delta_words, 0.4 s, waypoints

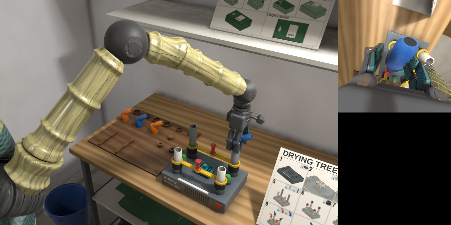R 263 767 980, 0 100 0, -58 0 -81, 62. Camera 988, 0 54 84, 100 0 0

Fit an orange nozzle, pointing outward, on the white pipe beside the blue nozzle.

R left 1 up 18 tipaway 0
